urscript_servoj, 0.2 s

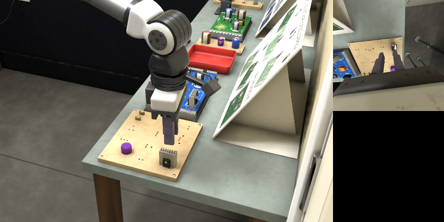R joints -46 104 99 120 82 73 -18, 653 -98 83, 2 -3 -100, -80 -59 0, 24. Torso joints 628. Base. Camera 217 -598 612, 53 62 -58, 77 -64 1
servoj([-0.8099, 1.8227, 1.7263, 2.1019, 1.4364, 1.2774, -0.3221])
rq_move(199)
set_torso([0.628])
set_base([0.000, 0.000, 0.0000])

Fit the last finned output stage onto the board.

servoj([-0.7725, 1.8121, 1.7542, 2.1186, 1.4526, 1.2883, -0.2644])
